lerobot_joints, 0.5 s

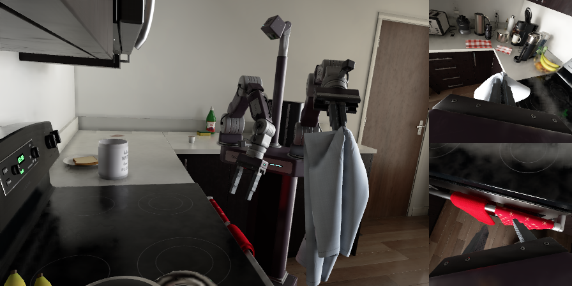R joints -42 40 94 -35 38 84, 469 60 943, 39 -12 -91, -27 -96 1, 66. L joints 18 33 54 0 38 0, 676 389 1251, 78 25 -58, 31 -95 0, 5. Torso joints 670. Camera 1478 472 1354, -86 -46 -20, -48 87 7
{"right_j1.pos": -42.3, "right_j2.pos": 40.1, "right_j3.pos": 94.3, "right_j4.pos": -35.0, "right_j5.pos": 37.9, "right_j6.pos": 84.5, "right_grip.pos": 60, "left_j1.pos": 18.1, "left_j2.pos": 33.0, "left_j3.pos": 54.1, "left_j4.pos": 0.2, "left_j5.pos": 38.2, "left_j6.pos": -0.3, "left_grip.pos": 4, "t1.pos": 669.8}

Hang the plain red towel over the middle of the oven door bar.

{"right_j1.pos": -32.2, "right_j2.pos": 44.2, "right_j3.pos": 96.9, "right_j4.pos": -24.6, "right_j5.pos": 37.6, "right_j6.pos": 96.5, "right_grip.pos": 60, "left_j1.pos": 18.2, "left_j2.pos": 32.9, "left_j3.pos": 54.4, "left_j4.pos": 0.2, "left_j5.pos": 38.1, "left_j6.pos": -0.3, "left_grip.pos": 4, "t1.pos": 669.9}
